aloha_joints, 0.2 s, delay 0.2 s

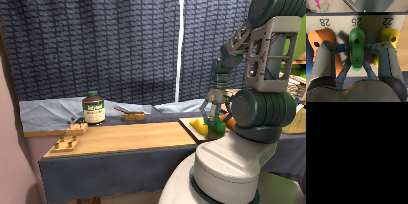R joints 113 -54 -5 133 -1 51 -53, 136 -377 63, 2 -1 -100, 100 -8 2, 60, tips 0 -41 156, 39 0 157, 0 38 156, -39 0 156. Torso joints 445. Base. Camera 55 339 324, 51 -82 -25, -85 -53 1
[1.970, -0.943, -0.091, 2.322, -0.020, 0.893, -0.931, 0.37, 0.000, -0.041, 0.156, 0.039, 0.000, 0.157, 0.000, 0.038, 0.156, -0.039, 0.000, 0.156, 0.445, 0.000, 0.000, 0.000]

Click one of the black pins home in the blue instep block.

[1.966, -0.936, -0.143, 2.278, -0.023, 0.989, -0.929, 0.30, 0.000, -0.033, 0.157, 0.031, 0.000, 0.158, 0.000, 0.031, 0.157, -0.031, 0.000, 0.157, 0.445, 0.000, 0.000, 0.000]
